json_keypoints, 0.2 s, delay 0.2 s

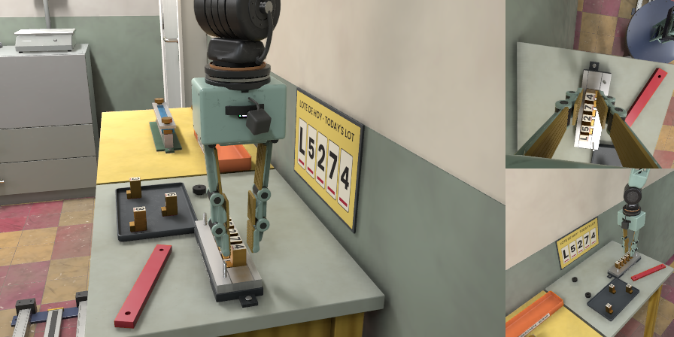R 366 -492 75, 1 0 -100, 1 100 0, 32. Camera -301 -327 443, 90 -25 -35, -27 -96 0
{"arm": {"points": [365.2, -491.8, 195.2, 365.8, -518.3, 75.3, 366.5, -466.0, 75.2]}}

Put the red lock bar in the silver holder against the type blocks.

{"arm": {"points": [403.9, -450.1, 219.7, 400.0, -479.1, 99.5, 408.8, -419.7, 99.9]}}
